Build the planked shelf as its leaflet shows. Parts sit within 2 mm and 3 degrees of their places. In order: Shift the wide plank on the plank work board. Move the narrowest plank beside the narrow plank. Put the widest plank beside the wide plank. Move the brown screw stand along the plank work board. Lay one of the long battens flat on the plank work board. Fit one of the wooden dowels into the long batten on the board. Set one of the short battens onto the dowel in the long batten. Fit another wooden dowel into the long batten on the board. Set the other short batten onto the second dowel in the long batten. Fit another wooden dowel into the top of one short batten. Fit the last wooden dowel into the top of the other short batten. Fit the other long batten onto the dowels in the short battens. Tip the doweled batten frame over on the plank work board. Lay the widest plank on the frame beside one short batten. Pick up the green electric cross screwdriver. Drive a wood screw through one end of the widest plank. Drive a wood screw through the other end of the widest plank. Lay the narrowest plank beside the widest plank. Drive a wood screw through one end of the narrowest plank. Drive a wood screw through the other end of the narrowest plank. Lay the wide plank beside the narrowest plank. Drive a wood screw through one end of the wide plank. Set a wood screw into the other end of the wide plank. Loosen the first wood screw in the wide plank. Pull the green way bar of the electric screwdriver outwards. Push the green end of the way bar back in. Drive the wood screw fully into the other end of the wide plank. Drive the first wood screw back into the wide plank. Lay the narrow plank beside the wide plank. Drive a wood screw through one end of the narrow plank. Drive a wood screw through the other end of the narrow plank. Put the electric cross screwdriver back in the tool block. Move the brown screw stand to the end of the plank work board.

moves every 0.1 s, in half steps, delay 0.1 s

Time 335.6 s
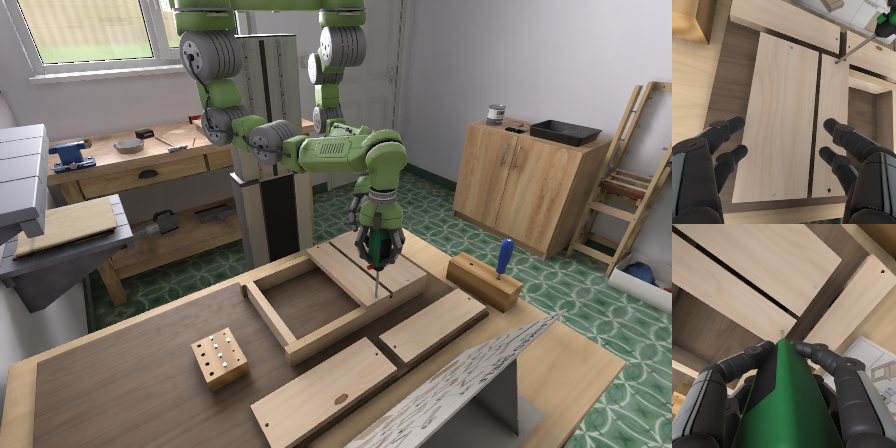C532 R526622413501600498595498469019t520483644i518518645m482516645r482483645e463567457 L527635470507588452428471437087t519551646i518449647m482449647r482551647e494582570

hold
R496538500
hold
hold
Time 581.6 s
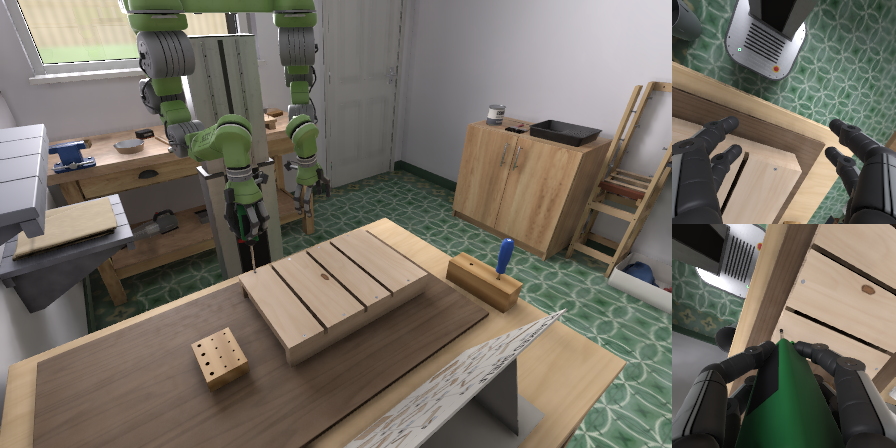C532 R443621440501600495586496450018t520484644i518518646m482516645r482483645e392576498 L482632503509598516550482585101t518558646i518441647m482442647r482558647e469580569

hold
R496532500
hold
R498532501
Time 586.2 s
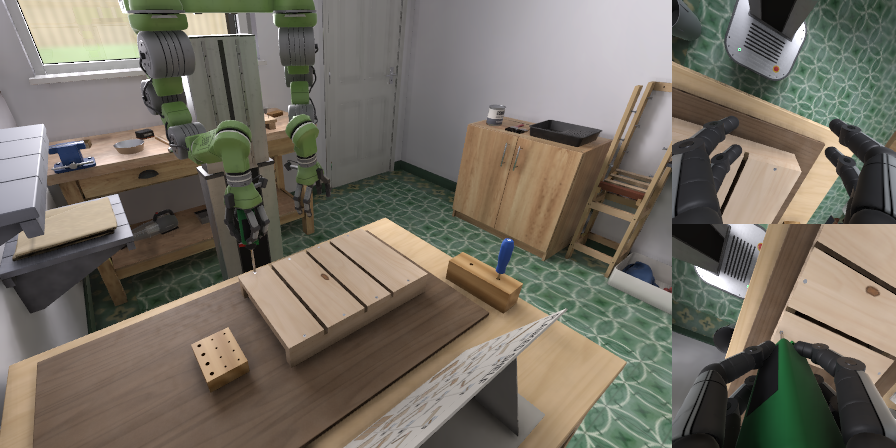C532 R443624440502600495587496451018t520484644i518518646m482516645r482483645e392578498 L482632503509598516550482585101t518558646i518441647m482442647r482558647e469580569

R499466498500506496500
R502446496496504493500
R516442484483502482500
R529452470470500471500
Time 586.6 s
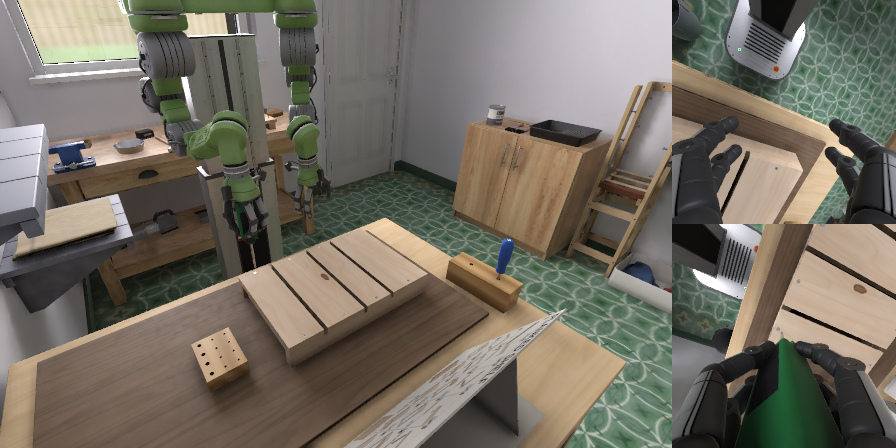C532 R443617438505600494586492449018t520484644i518518646m482516645r482483645e391576499 L483632502508598516550482585101t518558646i518441647m482442647r482558647e469580569

R541462456464500465500
R546472448464500465500
R541478451471500473500
R532482463480500481500
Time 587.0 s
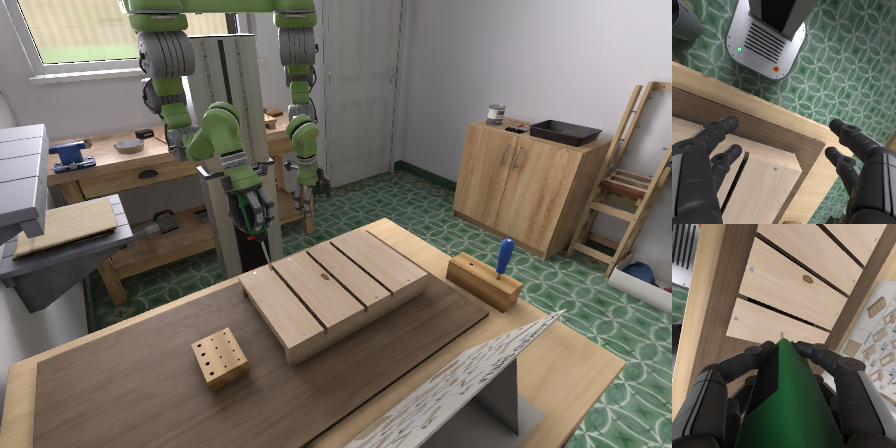C532 R452610429527592471581461455018t520484644i518518646m482516645r482483645e389581501 L482632503509598516550482585101t518558646i518441647m482442647r482558647e469580569

R519488480
R506494494496500498500
hold
Re500510500
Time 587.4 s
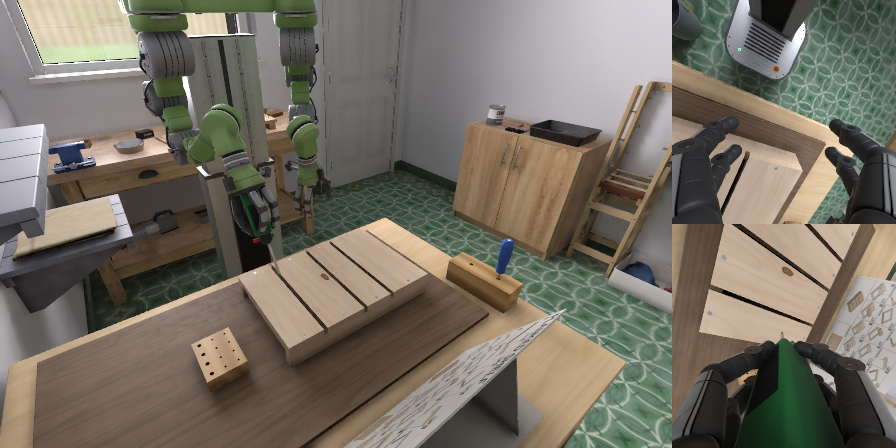C532 R456608424532588465578455458018t520484644i518518646m482516645r482483645e390583500 L483632502509598516550482585101t518558646i518441647m482442647r482558647e469580569

hold
hold
hold
B501504500
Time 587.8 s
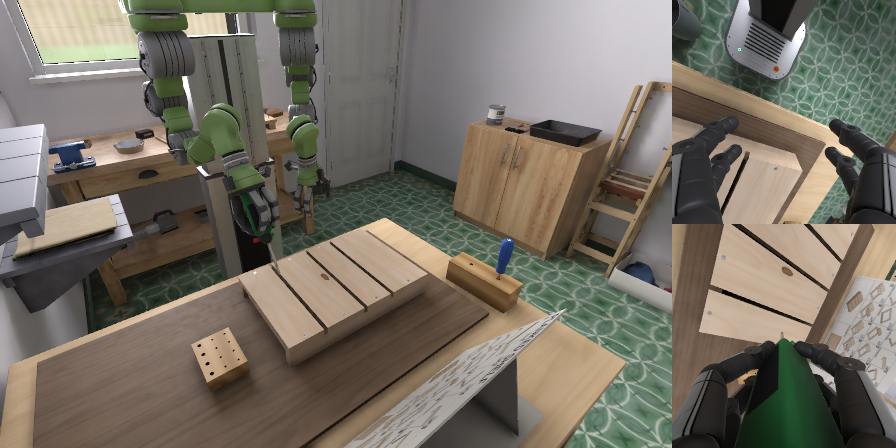C532 R456608425532588465578454458018t520484644i518518646m482516645r482483645e390584500 L482632503509598516550482585101t518558646i518441647m482442647r482558647e469580569

B504512500
B508522500
B512531501
B515539501
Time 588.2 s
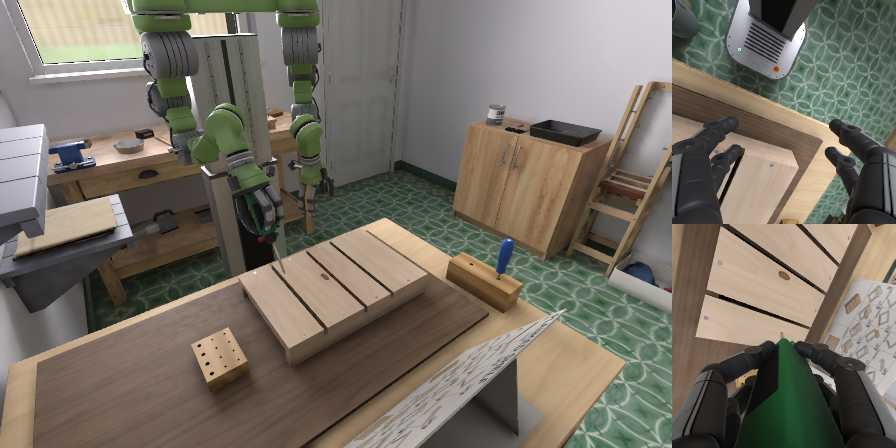C532 R460608426533588465578454458018t520484644i518518646m482516645r482483645e394584502 L487632504509598516550481585101t518558646i518441647m482442647r482558647e473580570

B517546501
B520553501
B522558501
B523562501
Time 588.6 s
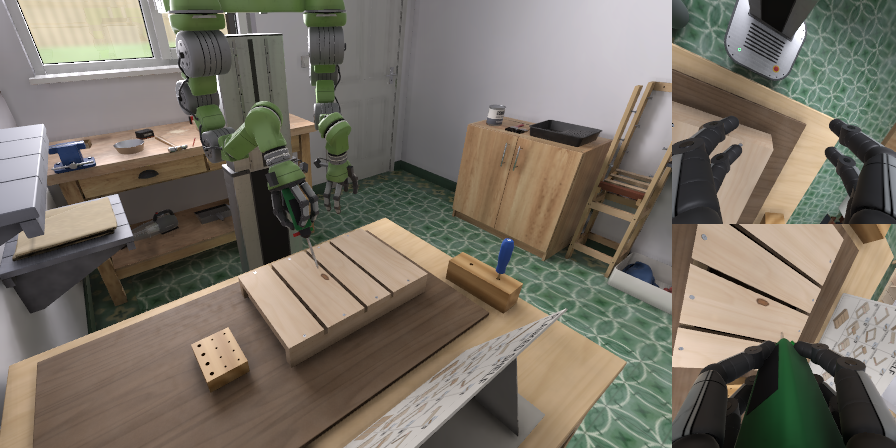C532 R482608432532588465578454458018t520484644i518518646m482516645r482483645e413584506 L509632510509598516550482585101t518558646i518441647m482442647r482558647e492580575

B524565501
B525567502
B526568502
B525567502
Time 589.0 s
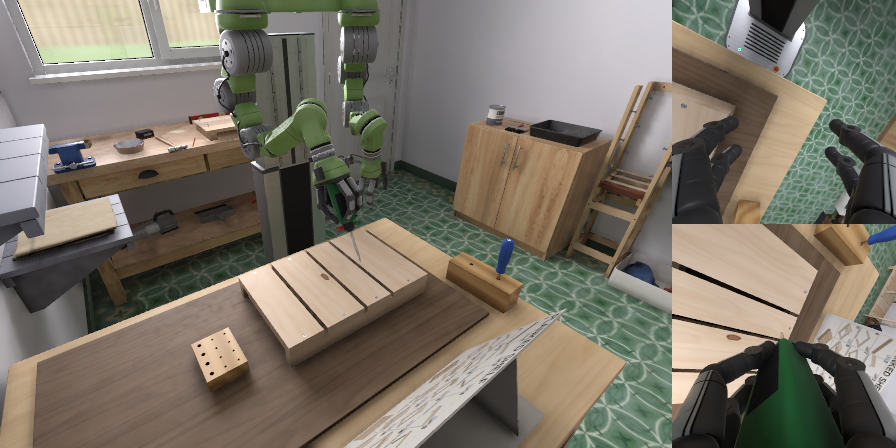C532 R510608439533588465579454458018t520484644i518518646m482516645r482483645e440584513 L536632517509598516549482585101t518558646i518441647m482442647r482558647e519580582

B524566501
B523562501
B522557501
B520551501
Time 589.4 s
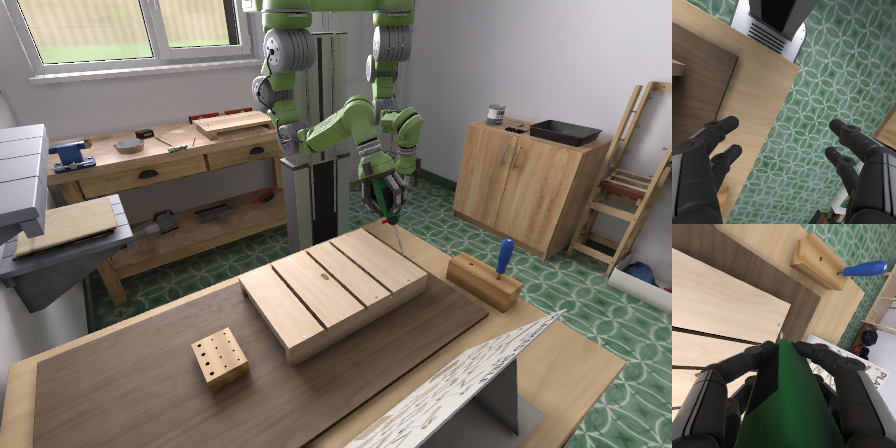C532 R539608447532588465579455459018t520484644i518518646m482516645r482483645e468584521 L564633525508598516549482585101t518558646i518441647m482442647r482558647e547580590

B517545501
B514538501
B511530500
B508521500
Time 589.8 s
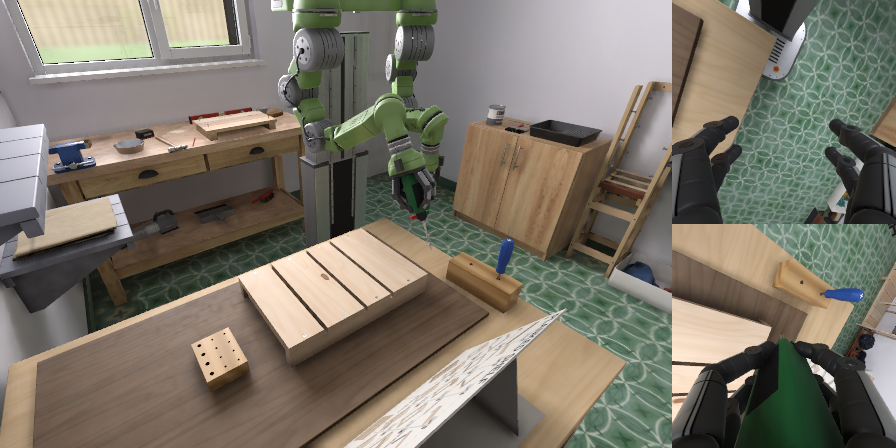C532 R557608452532588465579455459018t520484644i518518646m482516645r482483645e488584526 L583633530508598516549482585101t518558646i518441647m482442647r482558647e566580595

B504512500
hold
hold
hold
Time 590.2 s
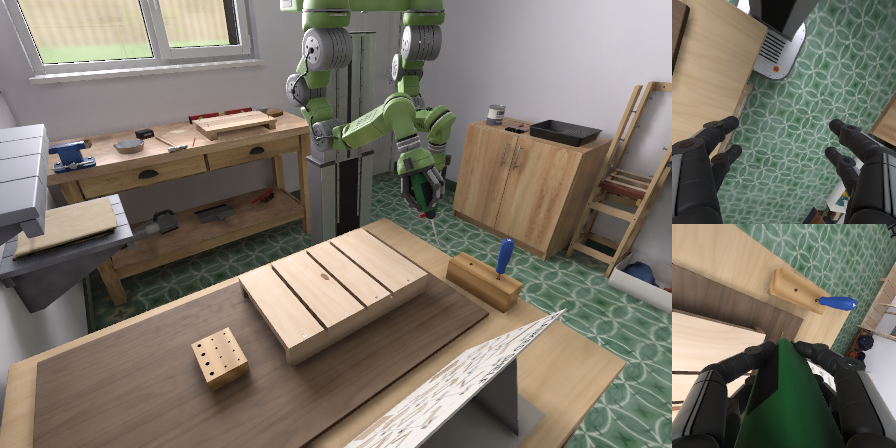C532 R562608453532588465579455459018t520484644i518518646m482516645r482483645e494584528 L587633531508598516549482585101t518558646i518441647m482442647r482558647e572580597

hold
hold
hold
hold
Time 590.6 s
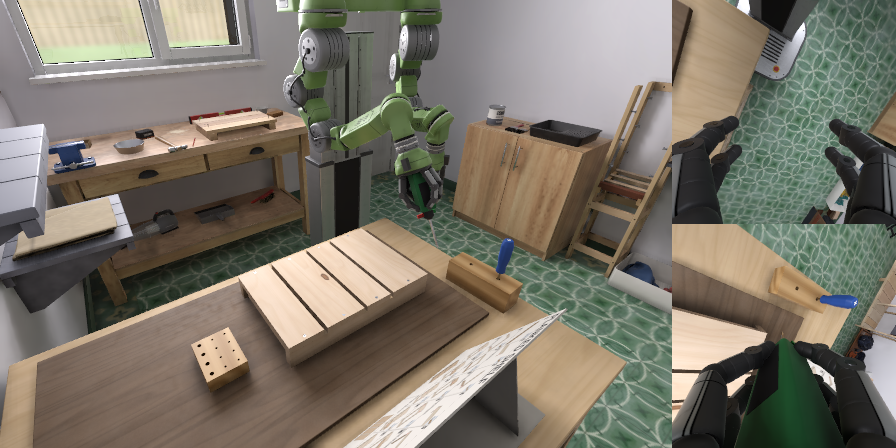C532 R561608453533588465579454459018t520484644i518518646m482516645r482483645e494584527 L586632531508598516549482585101t518558646i518441647m482442647r482558647e572580597

hold
hold
hold
R515502498502496503500
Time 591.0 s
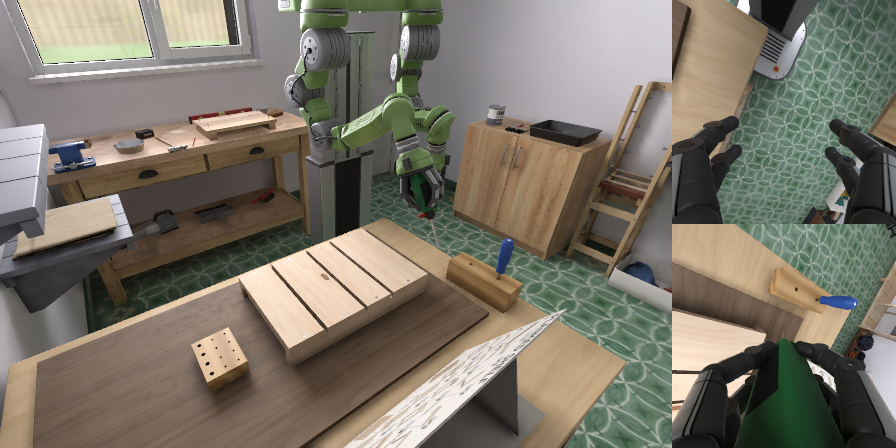C532 R561608453533588465579454459018t520484644i518518646m482516645r482483645e494584527 L587632531508598516549482585101t518558646i518441647m482442647r482558647e572580597

R537508497504492507500
R564514498506486515500
R583518501509480520500
R598518499514474524500
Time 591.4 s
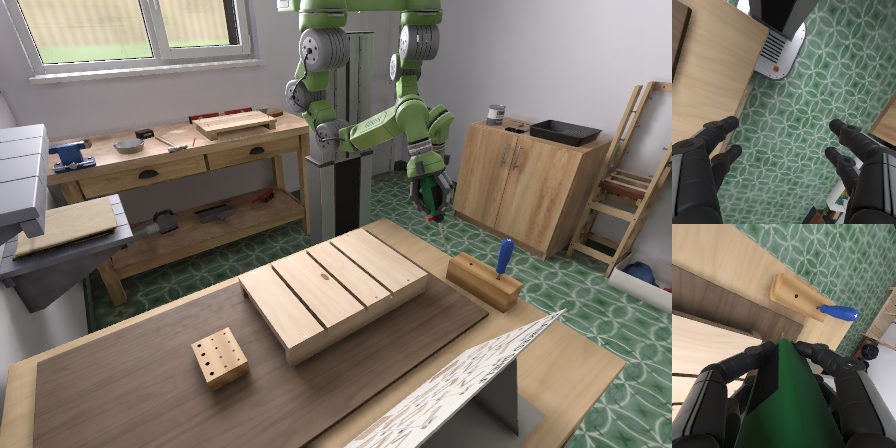C532 R570611452528591471585462463018t520484644i518518646m482516645r482483645e499583522 L586632531509598516549482585101t518558646i518441647m482442647r482558647e572580597

R604518496518470527500
R599516492520468528500
R589516491519470526500
R570518494517474522500
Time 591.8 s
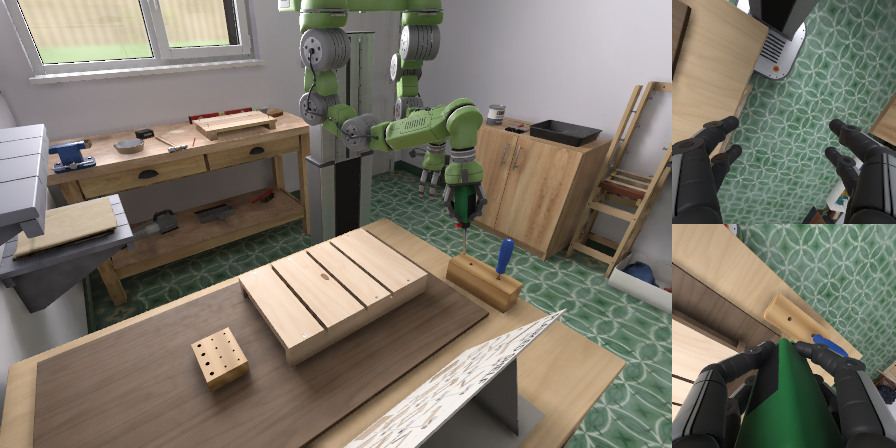C532 R590616451514598487596484478018t520484644i518518646m482516645r482483645e520575507 L587632531508598516549482585101t518558646i518441647m482442647r482558647e572580597

R550524499514480517500
R524528502508488509500
R505526501
R495516503
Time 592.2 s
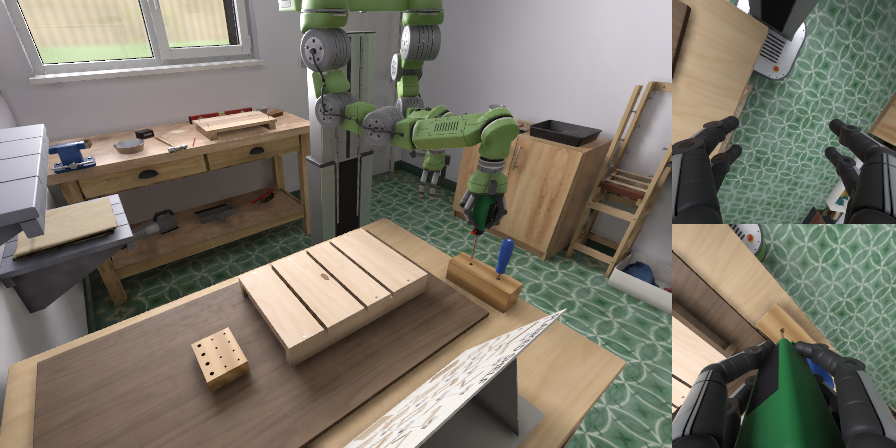C532 R599622451504600497599496489018t520484644i518518646m482516645r482483645e535568498 L587633531508598516549482585101t518558646i518441647m482442647r482558647e572580597

R494504501
hold
hold
hold
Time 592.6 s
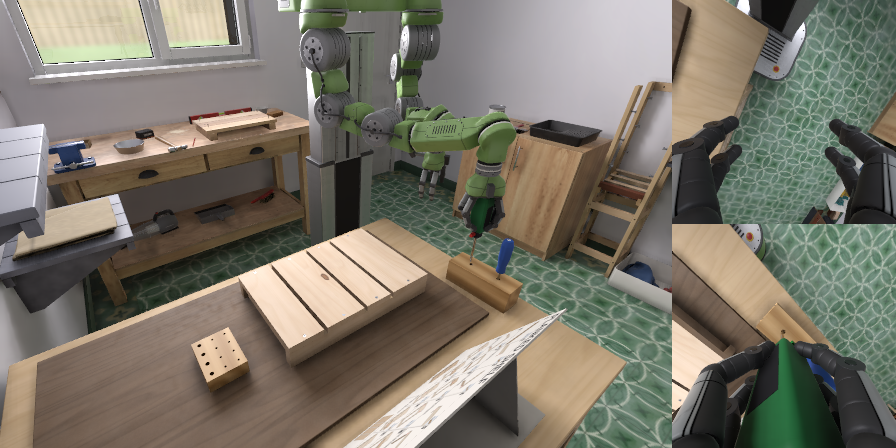C532 R599623451504600497599495489018t520484644i518518646m482516645r482483645e534569498 L587632531508598516549482585101t518558646i518441647m482442647r482558647e572580597

hold
R498496501
R498496501
hold
R498496501
hold
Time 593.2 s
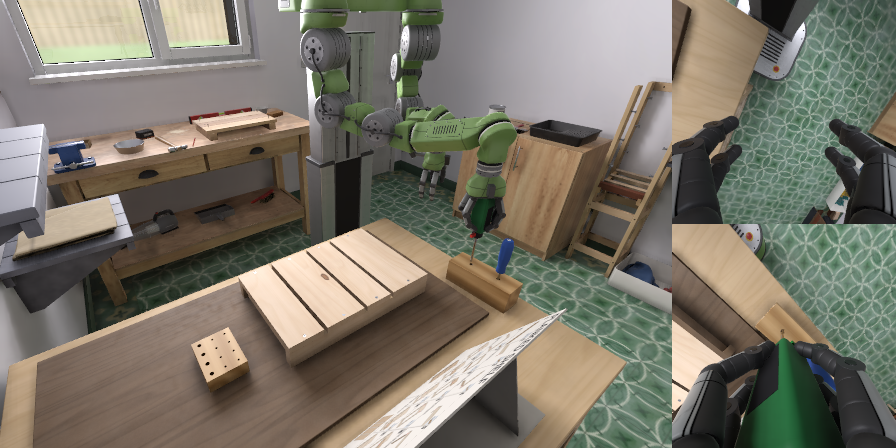C532 R599623451504600497599495489018t520484644i518518646m482516645r482483645e534569498 L587632531508598516549482585101t518558646i518441647m482442647r482558647e572580597

hold
R500512500
R503528501
R501542502
R498546501500500500500
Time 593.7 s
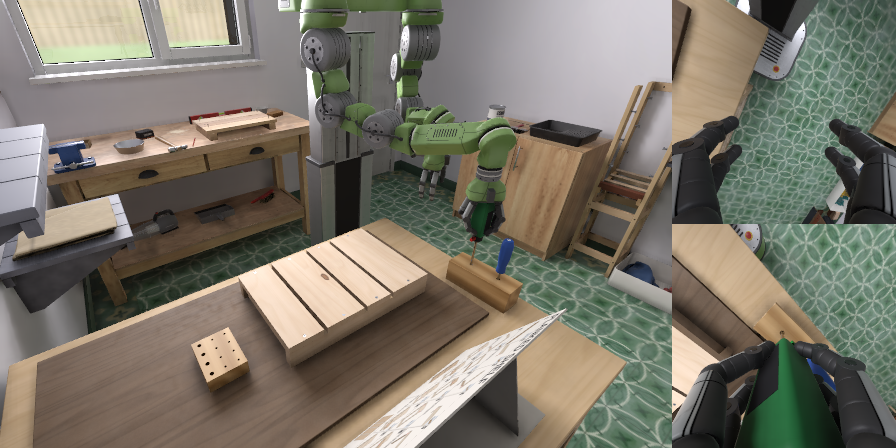C532 R600627450504600497599495489018t520484644i518518646m482516645r482483645e535570498 L587632531508598516549482585101t518558646i518441647m482442647r482558647e572580597

R497550502
R498548501
R499538503
R498526504
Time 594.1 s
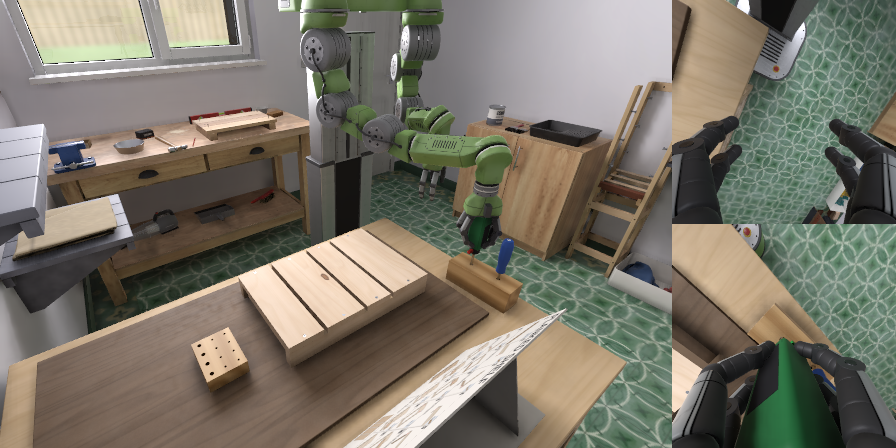C532 R600638450504600497599496489018t520484644i518518646m482516645r482483645e535573498 L587632531508598516549482585101t518558646i518441647m482442647r482558647e572580597

R497512502
hold
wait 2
Rt499520491i500468484m500469484r500531484
Rt500499500i500499500m500499500r500501500
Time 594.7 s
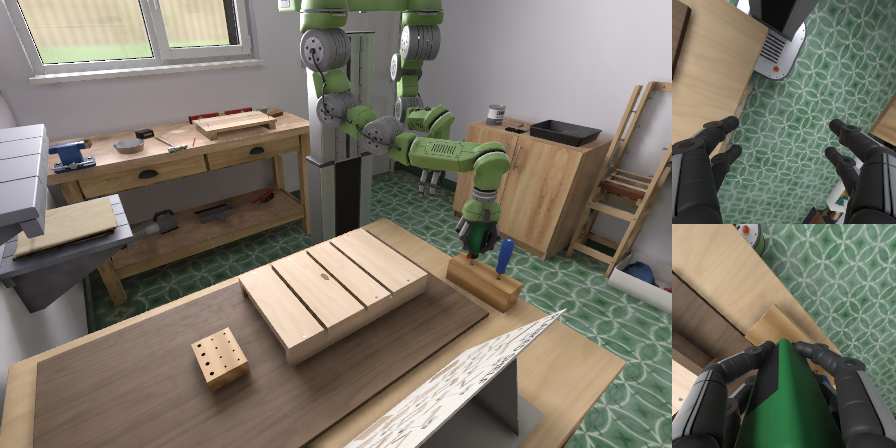C532 R600641450504600497599495489019t521484644i518519646m482516646r482483645e535575498 L587632531508598516549482585101t518558646i518441647m482442647r482558647e572580597

Ri500501500m500501500r500499500
Rt499499500i500501500m500501500r500499500
Rt499499499i500501499m500501499r500499499
R498498501t500498500i500502500m500502500r500498500
Rt499490501i500509500m500511500r500489500
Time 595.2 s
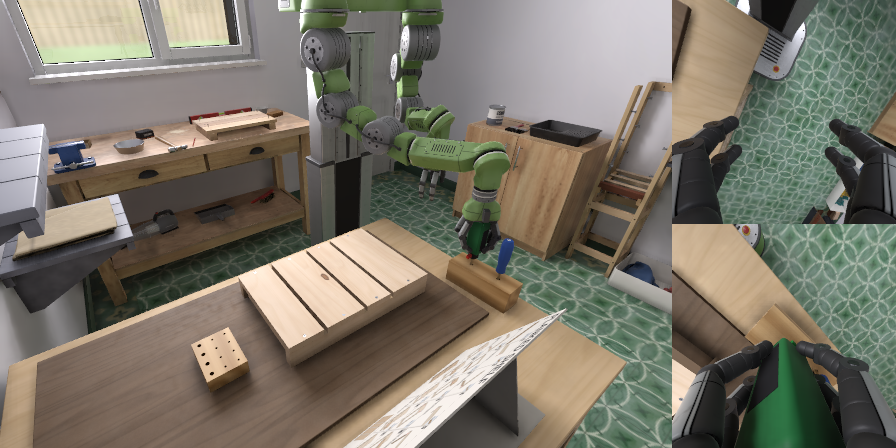C532 R600641450504600497599495489025t520481644i518522646m482520646r482480646e535575498 L587632531508598516549482585101t518558646i518441647m482442647r482558647e572580597

Rt499483502i500515500m500517500r500483501
Rt498485502r500486501
Rt499494501i500506500m500506500r500494500
Rt499500500i500501500
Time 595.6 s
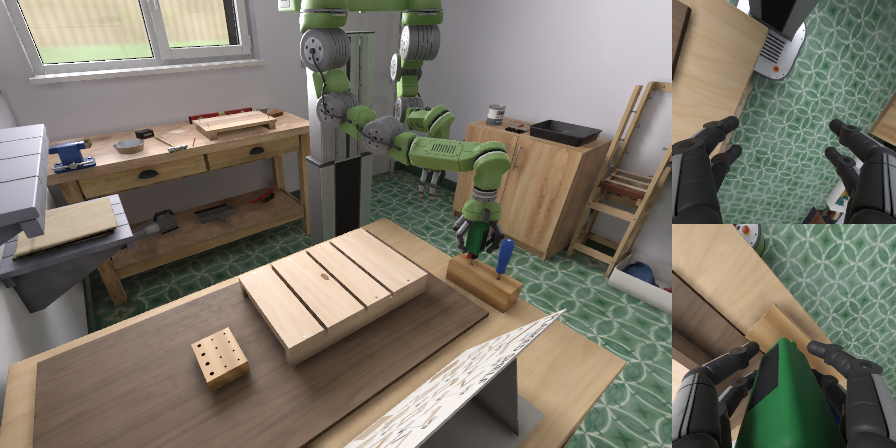C532 R600641450504600497599495489055t519464647i518535646m482535646r482465647e535574498 L587632531508598516549482585101t518558646i518441647m482442647r482558647e572580597

Ri500499500m500499500r500501500
Rt500501500
Ri500499500
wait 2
R499476503t500494500i500505500m500505500r500494500
R499448503t500488500i500511500m500511500r500488500
R498416501t500484500i500516500m500516500r500484500
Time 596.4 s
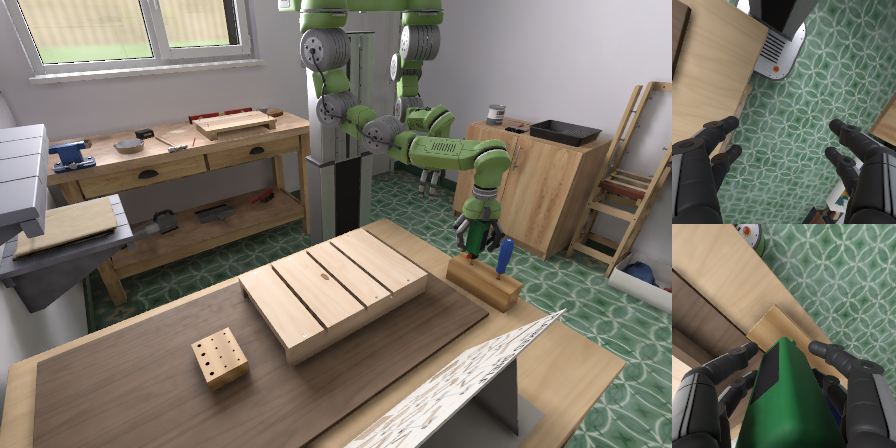C532 R600638450504600497599495489058t519462647i518537646m482537646r482463647e535574498 L587632531508598516549482585101t518558646i518441647m482442647r482558647e572580597

R497398499t500483500i500518500m500518500r500482500e504468495
R495384499500502500500t500483500i500518500m500518500r500482500
R487388489501506502500t500483500i500518500m500518500r500482500
R459424461501516502500t500484500i500518500m500518500r500482500
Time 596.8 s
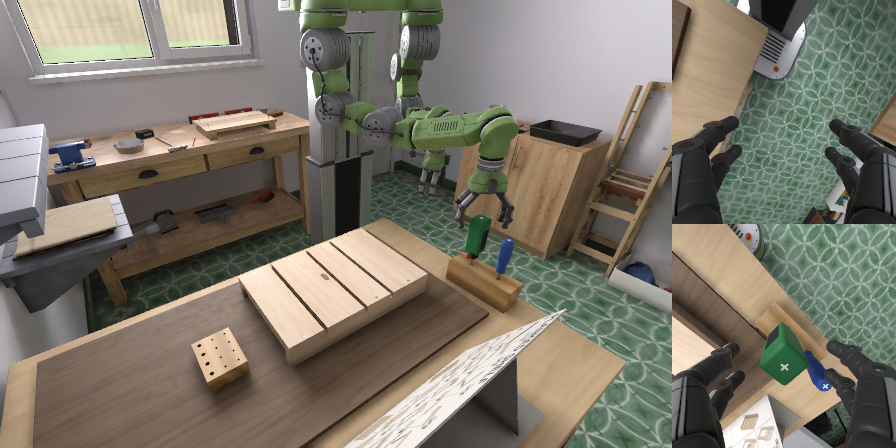C532 R599617450505600496599495489102t519440647i518559647m482559647r482441647e535568498 L587632531508598516549482585101t518558646i518441647m482442647r482558647e572580597

R435468434503524501500
R424502423503524501500t500494500
R435510426500520500500
R451510443498514501500
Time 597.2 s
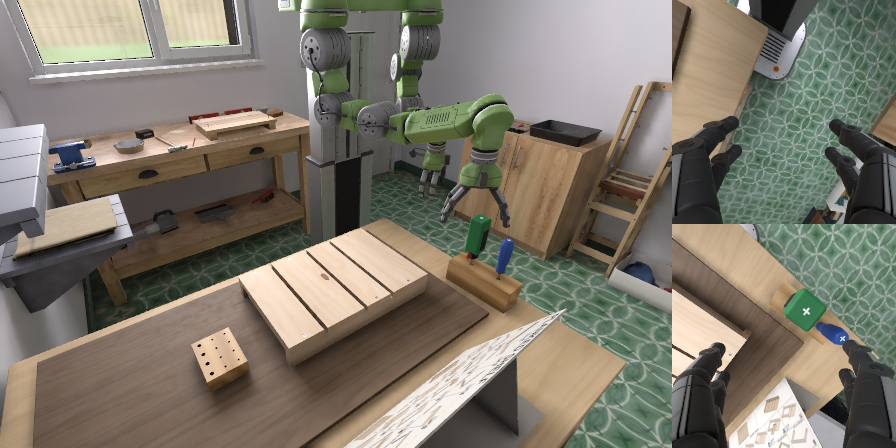C532 R587611437504600497597495474126t519426647i518574647m482574647r482426647e531563493 L587632531508598516549482585101t518558646i518441647m482442647r482558647e572580597

R464506461498508501500
R480502481
R493498495
hold
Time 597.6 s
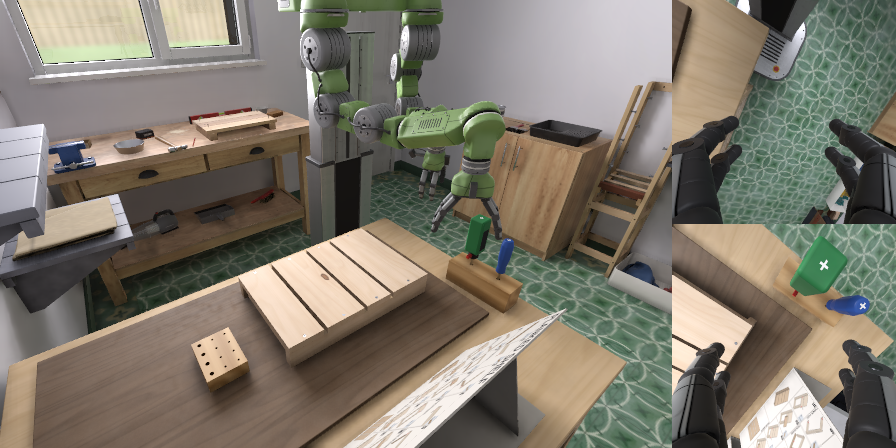C532 R581613430504600496595495469126t519426647i518574647m482574647r482426647e528563489 L587632531508598516549482585101t518558646i518441647m482442647r482558647e572580597

R499498503500502500500
hold
hold
R498498501
B499495500
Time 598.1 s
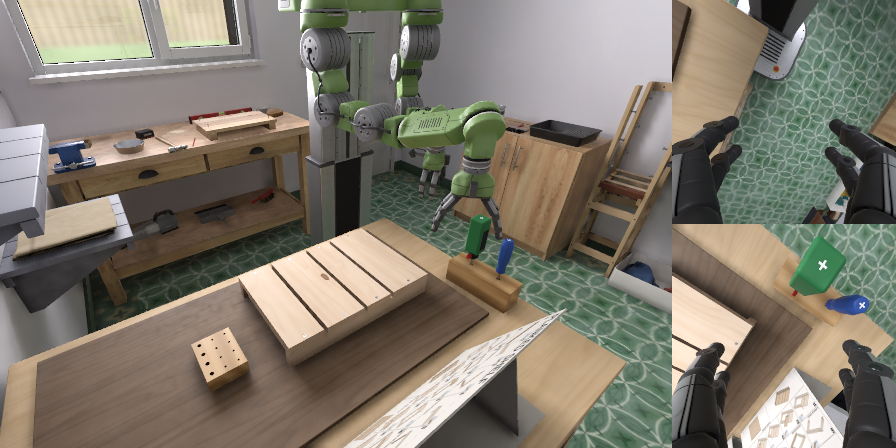C532 R581613430504600497595496469126t519426647i518574647m482574647r482426647e528563489 L587632531508598516549482585101t518558646i518441647m482442647r482558647e572580597

B497487500
B494477500
B491467500
B488458500
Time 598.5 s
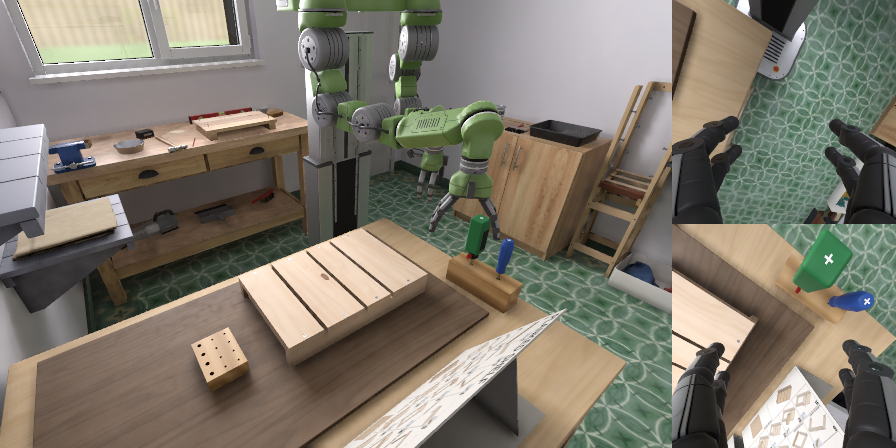C532 R578612429503600496595496469126t519426647i518574647m482574647r482426647e524563487 L584633530508598516549482585101t518558646i518441647m482442647r482558647e568580595

B486450500
B485444500
B484439500
B483436500
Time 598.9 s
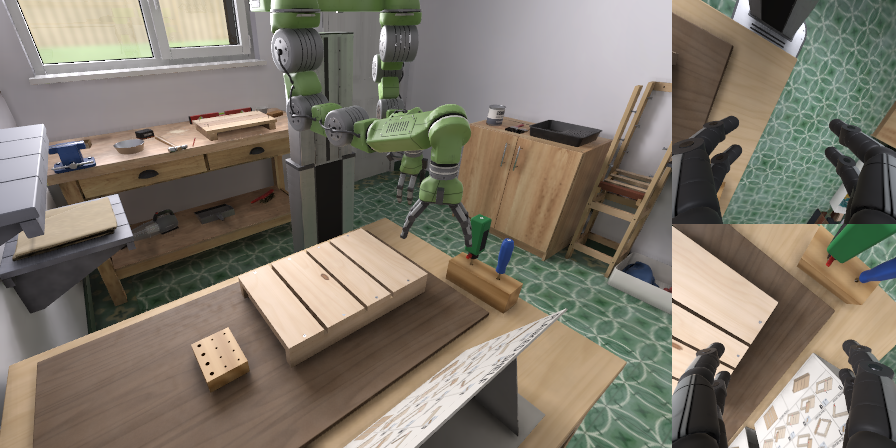C532 R558612421504600496595496469126t519426647i518574647m482574647r482426647e505563480 L563632522508598516549482585101t518558646i518441647m482442647r482558647e549580588

B482434500
B482434500
B483434500
B484436500
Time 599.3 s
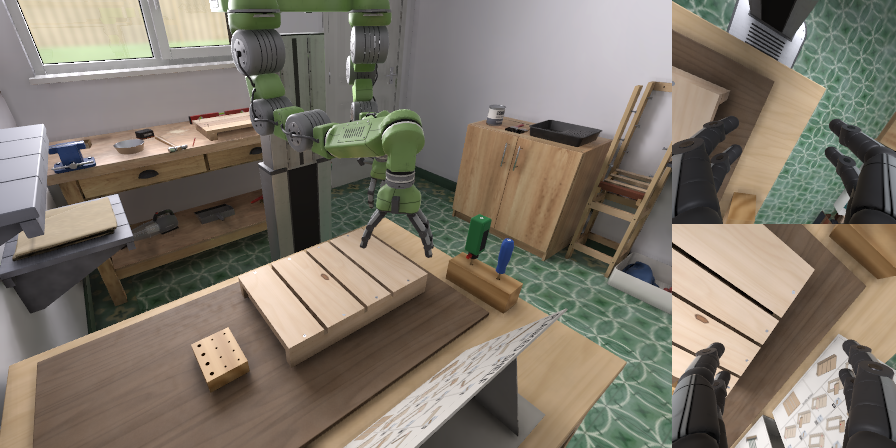C532 R533613411503600496595496469126t519426647i518574647m482574647r482426647e479563470 L538632512508598516549482585101t518558646i518441647m482442647r482558647e523580579

B484440500
B485446500
B487453500
B490460500
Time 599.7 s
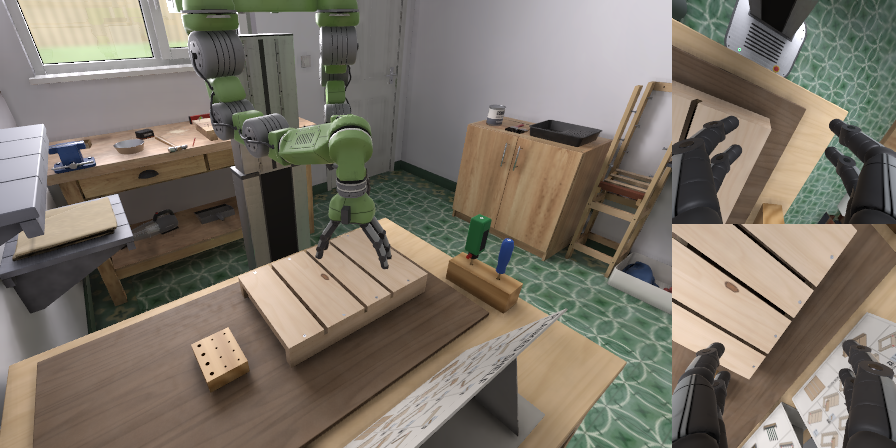C532 R508613402504600497595495469126t519426647i518574647m482574647r482426647e456563461 L513632503509598516549482585101t518558646i518441647m482442647r482558647e499580569

B492469500
B494478500
B496488500
hold
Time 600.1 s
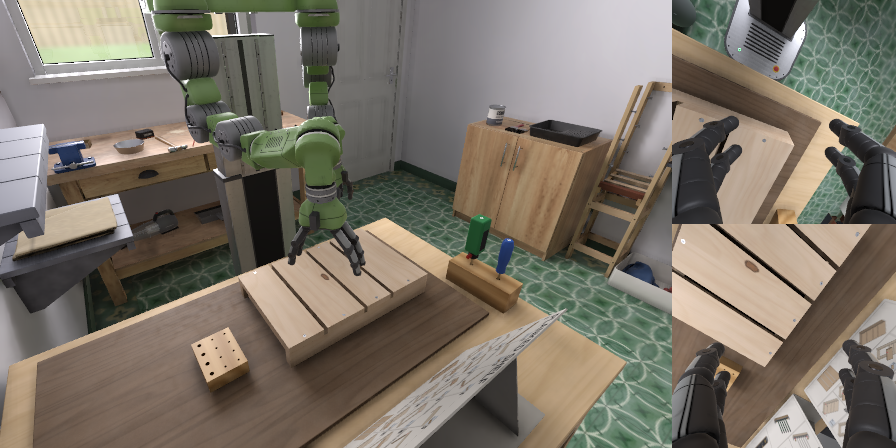C532 R495613397504600497595495469126t519426647i518574647m482574647r482426647e443563456 L500632498509598516549482585101t518558646i518441647m482442647r482558647e486580564

hold
hold
hold
hold
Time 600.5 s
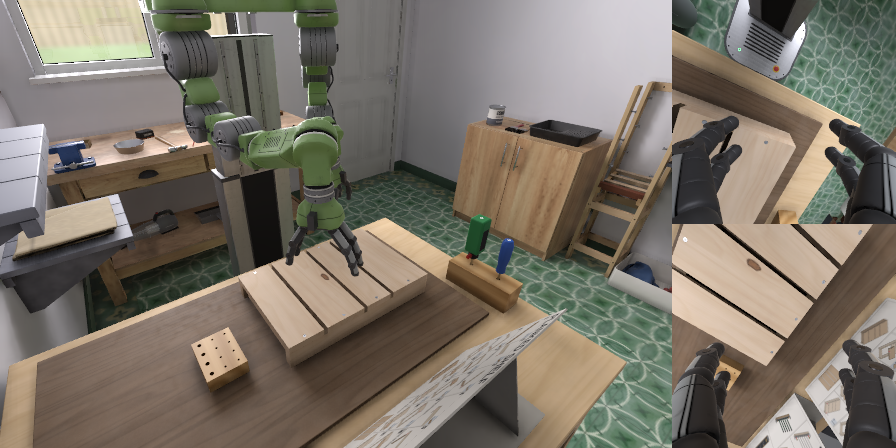C532 R495612397503600496595496469126t519426647i518574647m482574647r482426647e442563456 L500632498508598516549482585101t518558646i518441647m482442647r482558647e485580564

hold
R478510494498504501500
R462526490498508504500
R441544485494514506500
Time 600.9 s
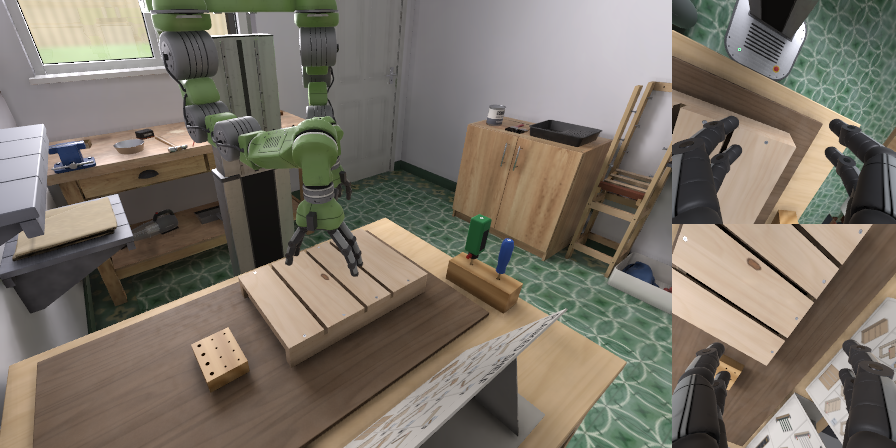C532 R493613396503600496595496468126t519426647i518574647m482574647r482426647e441564456 L499632498508598516549482585101t518558646i518441647m482442647r482558647e485580564

R429556481489522509500
R415566477486530512500
R412566474483534514500
R409568474481536515500
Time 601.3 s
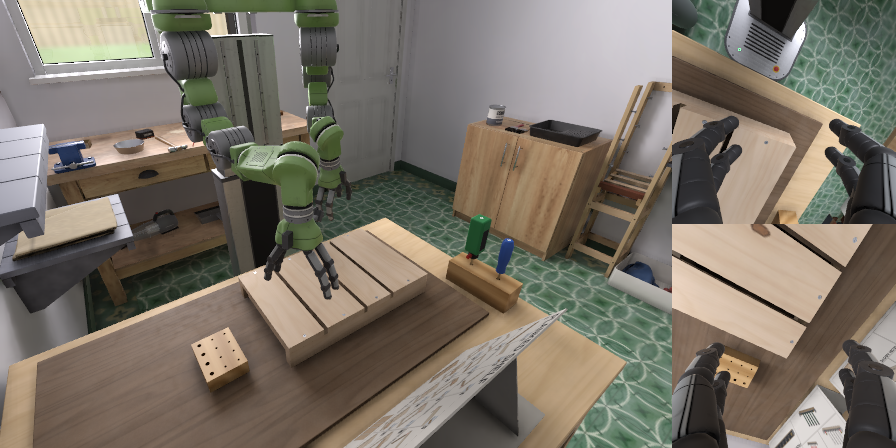C532 R479624392496599490589499455126t519426647i518574647m482574647r482426647e435571459 L500632498508598516549482585101t518558646i518441647m482442647r482558647e485580564

R409568474481538515500
R409566474483536514500
R409564474485532513500
R409564474486526512500
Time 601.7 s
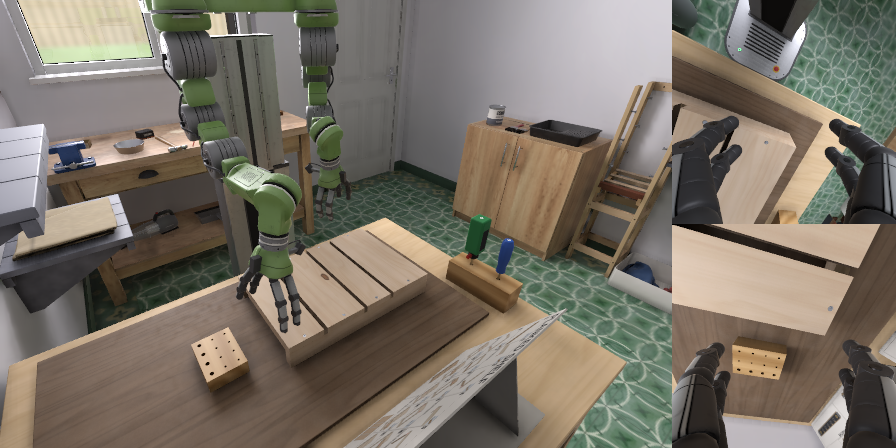C532 R460638386482597481574501433126t519426647i518574647m482574647r482426647e429578462 L499632498508598516549482585101t518558646i518441647m482442647r482558647e485580564

R410564475486524512500
R418558478490518510500
R429550481492514509500
R445538485494510506500
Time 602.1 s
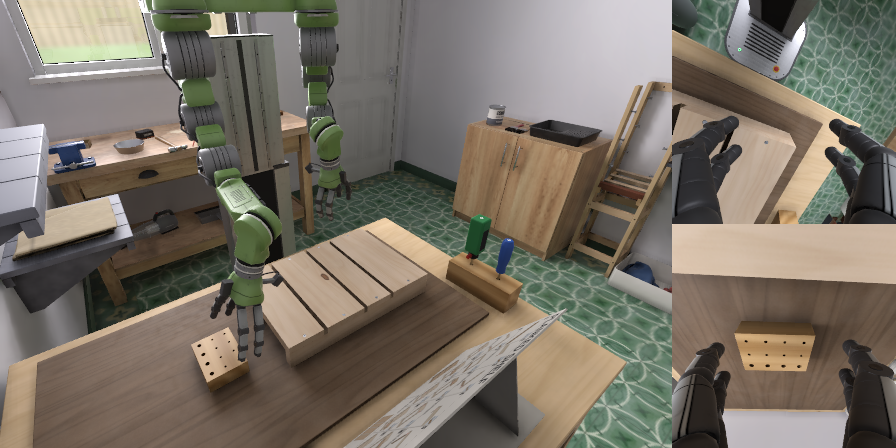C532 R442651381471593478562500421126t519426647i518574647m482574647r482426647e424583462 L500632498508598516549482585101t518558646i518441647m482442647r482558647e485580564

R460528491495506503500
R479514496
R491504500
hold
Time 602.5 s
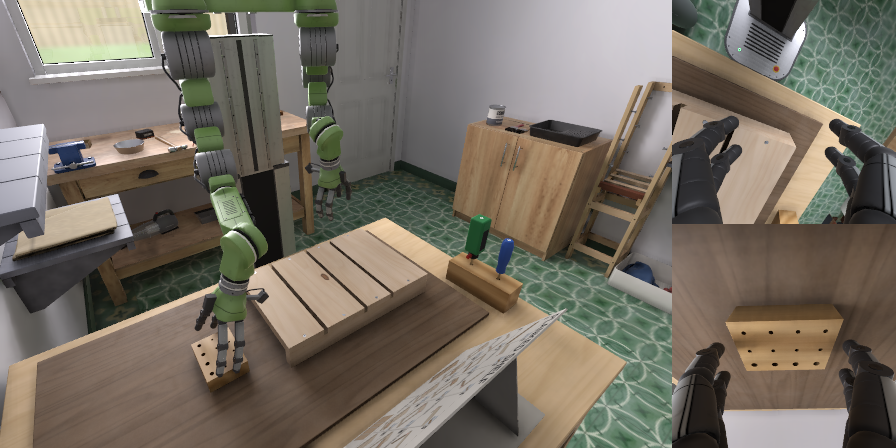C532 R433657378467592477558500418126t519426647i518574647m482574647r482426647e422586462 L499632498508598516549482585101t518558646i518441647m482442647r482558647e485580564

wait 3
R501498502
hold
R501498502
hold
hold
R501516502
